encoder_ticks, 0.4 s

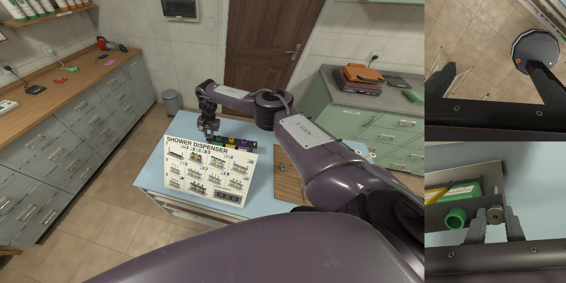R joints 82 12 -101 41 -75 4 -28, 625 -158 147, 1 0 -100, 54 84 0, 24. L joints 17 137 -17 112 -75 43 103, 326 485 457, 0 0 -100, 0 -100 0, 110. Torso joints 909. Base. Head -17 52. Camera 128 -20 753, 59 -19 -79, -30 -95 0
2978,2188,895,2512,1197,2096,1734,24,2240,3607,1850,3320,1191,2536,3220,110,909,0,0,2048,1850,2639

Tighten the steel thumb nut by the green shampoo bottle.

2973,2188,908,2507,1194,2088,2289,0,2238,3608,1851,3319,1191,2537,3219,110,908,0,0,2048,1852,2639
